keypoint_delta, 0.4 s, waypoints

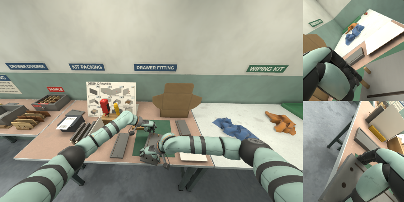R -12 594 271, 0 100 0, -95 0 30, 81, tips 13 -16 101, 18 94 102, 3 93 104. L 10 554 417, 34 94 -3, -92 32 -22, 0, tips 18 -37 68, 14 -40 105, 5 -36 63. Base. Camera 630, 0 59 81, 100 0 0

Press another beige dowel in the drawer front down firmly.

R501508499499499501499499500t496523504i500479506m501489501 L500518500500501499500501499t500500500i500499500m500500500 B500500500
